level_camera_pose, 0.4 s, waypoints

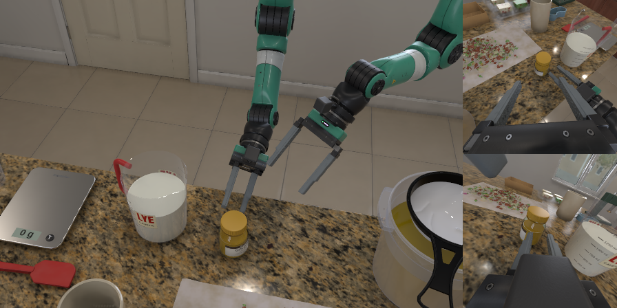R 17 788 638, -29 28 -92, -94 -24 22, 29. L 126 691 643, -59 68 -43, -68 -14 72, 80. Base. Camera 1765, 1 70 71, 100 -1 0
R504697410471528408406476522029 L532673411441568457432486572080 B500500500

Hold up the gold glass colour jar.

R510697409483551415402495517080 L539673403444568452426485565080
